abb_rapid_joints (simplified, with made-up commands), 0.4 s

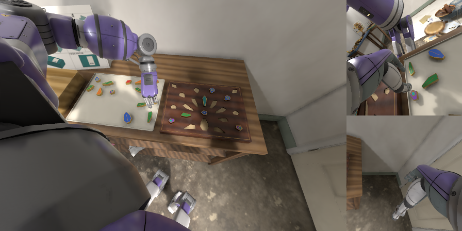R joints 123 93 -70 130 -100 85 -134, 401 -359 342, 1 0 -100, 99 -17 1, 96, tips 15 -12 123, 21 106 124, 4 106 125, -13 107 122. L joints 99 75 -98 103 115 -81 -117, 323 315 72, 0 0 -100, 74 68 0, 25, tips 15 -19 124, 15 -75 126, 6 -43 74, -10 -40 66. Torso joints 434. Base. Head 37 62. Camera 137 39 517, 38 29 -88, 61 -79 0
T_ROB_R: MoveAbsJ [122.5,93.4,-70.4,130.0,-100.1,84.5,-134.1], v10, fine, tool0;
T_ROB_R: g_MoveTo 96.0;
T_ROB_R: Set_thumb [14.9,-12.0,123.1];
T_ROB_R: Set_index [21.1,105.6,124.2];
T_ROB_R: Set_middle [3.9,106.3,125.3];
T_ROB_R: Set_ring [-12.5,106.7,121.6];
T_ROB_L: MoveAbsJ [99.1,74.8,-98.3,103.2,115.3,-81.4,-116.7], v10, fine, tool0;
T_ROB_L: g_MoveTo 24.9;
T_ROB_L: Set_thumb [15.4,-19.1,124.1];
T_ROB_L: Set_index [15.2,-74.7,125.6];
T_ROB_L: Set_middle [6.0,-43.4,74.2];
T_ROB_L: Set_ring [-9.9,-40.1,65.9];
Set_torso [433.7];
Set_base [0.0,0.0,0.0];
Set_head [37.4,61.8];

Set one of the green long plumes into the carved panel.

T_ROB_R: MoveAbsJ [122.5,93.4,-70.4,130.0,-100.1,84.6,-134.1], v10, fine, tool0;
T_ROB_L: MoveAbsJ [94.4,79.6,-98.6,96.9,116.6,-79.1,-123.5], v200, fine, tool0;
T_ROB_L: g_MoveTo 25.3;
T_ROB_L: Set_thumb [15.5,-19.2,124.1];
T_ROB_L: Set_index [15.1,-74.6,125.6];
T_ROB_L: Set_middle [5.7,-43.6,74.0];
T_ROB_L: Set_ring [-9.9,-39.9,65.9];
Set_base [-0.1,0.0,0.0];
Set_head [37.3,61.7];
